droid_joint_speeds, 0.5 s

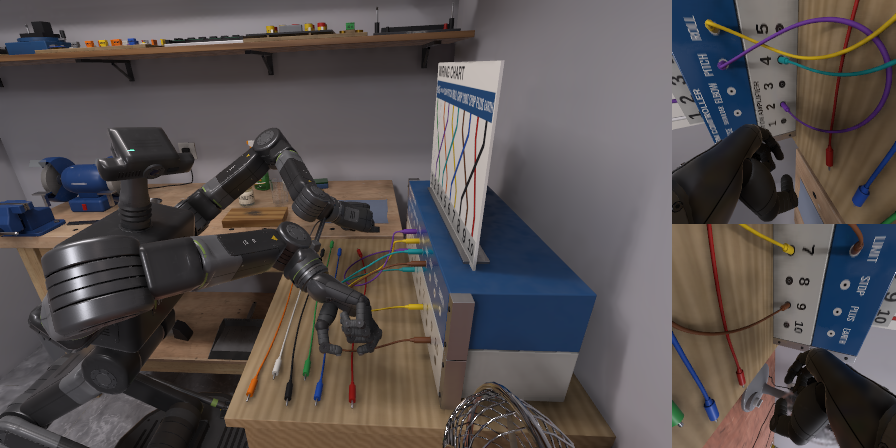R joints 145 31 -124 108 63 -90 42, 581 -266 84, 8 -81 -59, 99 14 -5, 12, tips 17 28 106, 18 66 107, 6 43 74, -10 40 66, -21 39 59. L joints 141 25 -120 103 65 -93 43, 590 221 84, 8 80 -59, -99 14 5, 12, tips 17 -28 107, 17 -66 108, 6 -43 74, -10 -40 66, -21 -39 59. Torso joints 136. Base. Camera 612 -694 513, -9 91 -41, 100 8 -4

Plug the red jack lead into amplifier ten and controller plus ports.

[-0.01, 0.00, 0.00, 0.00, -0.01, 0.00, 0.01, 0.88, 0.000, 0.000, 0.000, 0.000, 0.000, 0.000, 0.000, 0.000, 0.000, 0.000, 0.000, 0.000, 0.000, 0.000, 0.000, -0.01, 0.00, 0.00, 0.00, -0.01, 0.00, 0.01, 0.87, 0.000, 0.000, 0.000, 0.000, 0.000, 0.000, 0.000, 0.000, 0.000, 0.000, 0.000, 0.000, 0.000, 0.000, 0.000, 0.000, 0.000, 0.000, 0.000]
